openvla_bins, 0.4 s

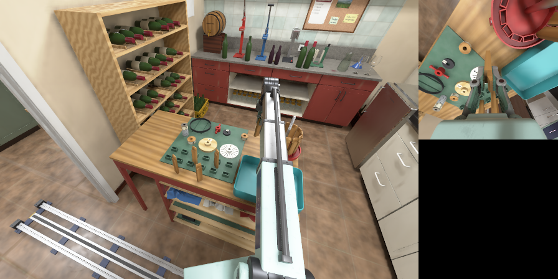R 298 -105 986, 0 73 69, 49 60 -63, 13. Base. Camera 828, 0 -73 -69

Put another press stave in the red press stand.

205 123 140 128 162 158 0 128 128 128
